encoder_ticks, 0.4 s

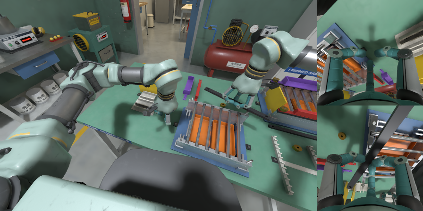R joints 104 44 -100 98 -115 107 49, 515 -245 947, 0 0 -100, -86 50 0, 13, tips 0 -20 133, 7 9 129, -7 9 128. L joints 83 22 -79 119 -142 124 131, 420 45 901, 11 -2 -99, 18 98 0, 23, tips 0 20 133, 17 -10 132, -17 -10 132. Torso joints 302. Base. Camera 104 14 1334, 65 13 -75, 19 -98 0
3228,2545,914,3158,742,3271,2603,13,0,-20,133,7,9,129,-7,9,128,2995,2297,1143,3398,438,3457,3539,23,0,20,133,17,-10,132,-17,-10,132,302,0,0,2048

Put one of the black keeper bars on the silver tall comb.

3211,2474,909,3149,753,3231,2453,0,0,-6,124,1,0,121,0,0,121,2996,2296,1143,3398,438,3458,3541,23,0,20,132,17,-9,132,-17,-10,132,302,0,0,2048
